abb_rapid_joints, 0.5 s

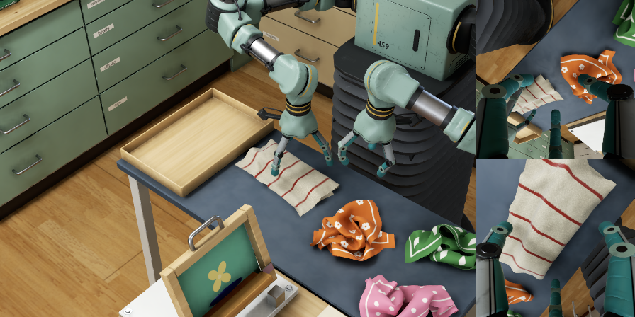R joints 98 22 -104 111 -114 92 65, 434 -58 50, 0 0 -100, -100 9 0, 142, tips 0 -80 147, 70 40 147, -70 40 147. L joints 85 39 -68 117 -127 126 114, 430 140 150, 0 -14 -99, 18 97 -14, 79, tips 0 48 147, 41 -24 147, -41 -24 146. Torso joints 301. Base. Camera 1555 852 1324, -53 -53 -66, -68 73 -5
T_ROB_R: MoveAbsJ [98.4,22.2,-104.1,110.8,-113.9,92.0,65.3], vmax, fine, tool0;
T_ROB_R: g_MoveTo 142.1;
T_ROB_R: Set_thumb [0.0,-80.4,146.7];
T_ROB_R: Set_index [69.9,40.3,146.7];
T_ROB_R: Set_middle [-69.9,40.2,146.9];
T_ROB_L: MoveAbsJ [85.5,38.7,-67.6,116.9,-127.3,126.1,114.1], vmax, fine, tool0;
T_ROB_L: g_MoveTo 79.4;
T_ROB_L: Set_thumb [0.0,47.6,146.8];
T_ROB_L: Set_index [41.1,-23.9,146.7];
T_ROB_L: Set_middle [-41.5,-24.1,146.3];
Set_torso [300.7];
Set_base [0.0,0.0,0.0];

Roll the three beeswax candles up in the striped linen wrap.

T_ROB_R: MoveAbsJ [96.8,22.1,-104.9,111.2,-115.9,90.8,66.8], vmax, fine, tool0;
T_ROB_R: Set_thumb [0.0,-80.3,146.7];
T_ROB_R: Set_index [70.1,40.7,146.8];
T_ROB_R: Set_middle [-69.6,40.4,147.1];
T_ROB_L: g_MoveTo 80.1;
T_ROB_L: Set_thumb [0.0,47.7,146.8];
T_ROB_L: Set_index [41.7,-24.4,146.5];
T_ROB_L: Set_middle [-41.8,-24.3,146.3];
Set_base [0.2,0.0,0.0];
